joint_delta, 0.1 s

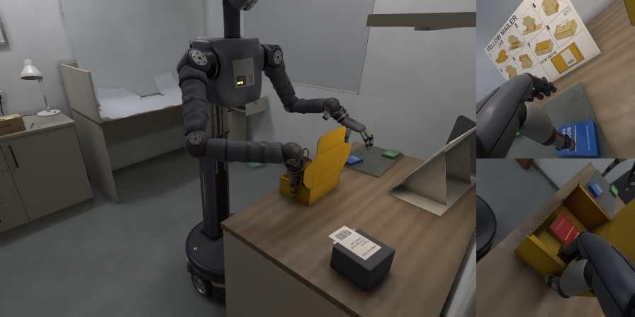R joints 39 29 -53 83 76 -73 -63, 492 -101 852, 2 -6 -100, -12 99 -6, 4, tips 16 32 124, 21 52 125, 4 51 123, -12 48 121, -27 88 110. L joints -1 36 -7 115 13 -59 28, 522 322 920, 24 5 -97, -97 -6 -24, 87, tips 15 4 125, 21 -98 126, 4 -98 126, -12 -99 122, -27 -96 106. Torso joints 787. Base. Camera 1001 -909 1442, -64 63 -43, 70 71 -1

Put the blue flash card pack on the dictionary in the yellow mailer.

R497499499488501502491496t500519494i499490496m500497499r500498500l500501500 L548604461444744494353501t500499500i500499500m500500500r500500500l499498499 T499 B500500500
